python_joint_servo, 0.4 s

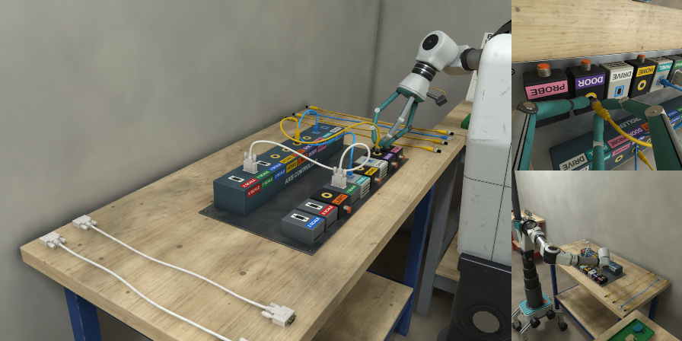R joints 112 104 -122 78 -58 76 88, 383 -572 78, 26 49 -83, 42 72 55, 18, tips 0 -18 199, 10 9 201, -11 9 201. Torso joints 371. Base. Camera -22 609 532, 53 -74 -41, -82 -58 0
arm.servo_j([1.951, 1.808, -2.132, 1.363, -1.012, 1.335, 1.532])
arm.gripper.move(0.018)
arm.move_thumb(0.000, -0.018, 0.199)
arm.move_index(0.010, 0.009, 0.201)
arm.move_middle(-0.011, 0.009, 0.201)
torso.move(0.371)
base.move(0.000, 0.000, 0.000)

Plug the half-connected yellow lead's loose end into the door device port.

arm.servo_j([1.932, 1.797, -2.105, 1.383, -1.079, 1.331, 1.580])
arm.gripper.move(0.026)
arm.move_thumb(0.000, -0.019, 0.200)
arm.move_index(-0.020, 0.005, 0.190)
arm.move_middle(0.019, 0.006, 0.189)
